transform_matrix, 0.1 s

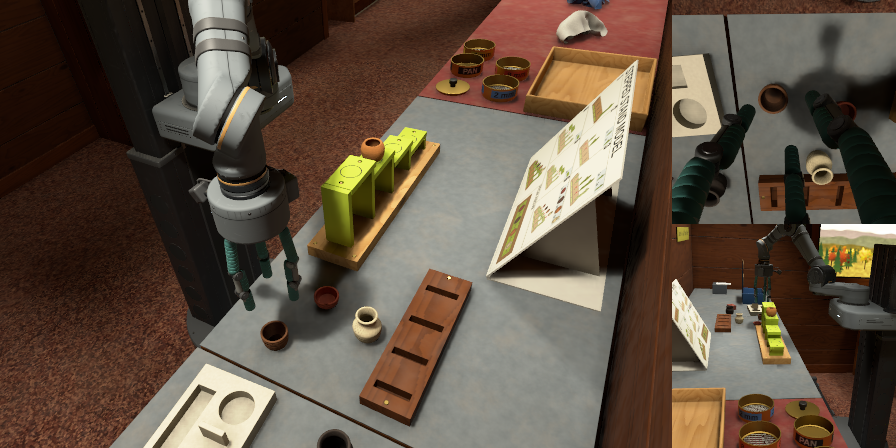R 451 -370 120, -1 1 -100, -68 74 2, 62. Base. Camera 827 -753 684, -41 64 -65, 87 49 -7
matrix: -0.738 -0.675 -0.007 0.451 -0.675 0.738 0.014 -0.370 -0.004 0.015 -1.000 0.120; gripper: 0.062
base: 0.000 0.000 0.000

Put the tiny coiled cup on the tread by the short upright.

matrix: -0.701 -0.713 0.005 0.453 -0.713 0.701 0.002 -0.383 -0.005 -0.002 -1.000 0.075
